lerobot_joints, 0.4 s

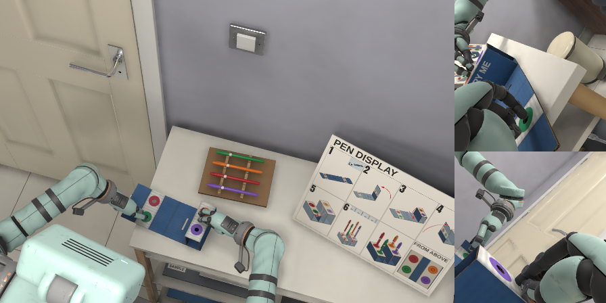R joints 18 13 -10 81 114 -79 -60, 444 -51 77, 13 64 -75, 14 74 66, 0, tips 11 44 100, 18 47 106, 3 51 109. L joints 17 31 -23 94 91 -79 -51, 408 150 11, 18 -9 -98, 1 100 -9, 30, tips 13 -9 91, 13 -67 92, 5 -37 62. Torso joints 286. Base. Camera -126 -296 1678, 44 15 -89, 38 -92 3
{"right_j1.pos": 18.4, "right_j2.pos": 12.9, "right_j3.pos": -9.8, "right_j4.pos": 81.4, "right_j5.pos": 113.7, "right_j6.pos": -79.2, "right_j7.pos": -60.1, "right_grip.pos": 0, "right_thumb_x.pos": 10.9, "right_thumb_y.pos": 44.2, "right_thumb_z.pos": 100.5, "right_index_x.pos": 17.6, "right_index_y.pos": 46.7, "right_index_z.pos": 106.5, "right_middle_x.pos": 3.3, "right_middle_y.pos": 51.1, "right_middle_z.pos": 109.2, "left_j1.pos": 16.7, "left_j2.pos": 30.8, "left_j3.pos": -23.5, "left_j4.pos": 94.5, "left_j5.pos": 90.8, "left_j6.pos": -79.2, "left_j7.pos": -50.7, "left_grip.pos": 37, "left_thumb_x.pos": 13.1, "left_thumb_y.pos": -9.4, "left_thumb_z.pos": 91.0, "left_index_x.pos": 13.2, "left_index_y.pos": -67.4, "left_index_z.pos": 91.5, "left_middle_x.pos": 5.0, "left_middle_y.pos": -36.5, "left_middle_z.pos": 62.1, "t1.pos": 285.8, "forward.pos": 0.0, "left.pos": 0.0, "turn_left.pos": 0.0}

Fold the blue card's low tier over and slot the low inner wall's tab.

{"right_j1.pos": 18.7, "right_j2.pos": 12.5, "right_j3.pos": -10.1, "right_j4.pos": 79.5, "right_j5.pos": 112.7, "right_j6.pos": -79.0, "right_j7.pos": -60.7, "right_grip.pos": 0, "right_thumb_x.pos": 12.9, "right_thumb_y.pos": 40.8, "right_thumb_z.pos": 102.8, "right_index_x.pos": 16.9, "right_index_y.pos": 38.3, "right_index_z.pos": 103.6, "right_middle_x.pos": 3.8, "right_middle_y.pos": 38.6, "right_middle_z.pos": 103.8, "left_j1.pos": 22.8, "left_j2.pos": 32.2, "left_j3.pos": -30.7, "left_j4.pos": 101.2, "left_j5.pos": 81.7, "left_j6.pos": -87.2, "left_j7.pos": -31.5, "left_grip.pos": 34, "left_thumb_x.pos": 12.3, "left_thumb_y.pos": -12.3, "left_thumb_z.pos": 90.0, "left_index_x.pos": 13.2, "left_index_y.pos": -67.5, "left_index_z.pos": 91.6, "left_middle_x.pos": 5.0, "left_middle_y.pos": -36.5, "left_middle_z.pos": 62.5, "t1.pos": 285.1, "forward.pos": 0.0, "left.pos": -0.2, "turn_left.pos": 0.0}
